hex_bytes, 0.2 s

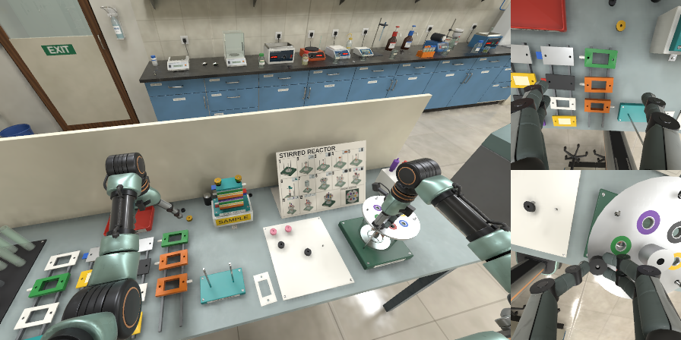R 415 604 392, 0 100 0, 86 0 52, 16, tips 0 -16 144, 12 17 147, -12 16 146. L -333 592 406, 0 100 0, 98 0 21, 126, tips 0 75 145, 12 -74 147, -12 -74 147. Base. Head -12 42. Camera 795, 0 67 74, 100 0 0

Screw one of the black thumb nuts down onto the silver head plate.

8088028007FD7F5D66FD5800800800800800800800800800800800800800800800000800800800800800800800800800800800800800800
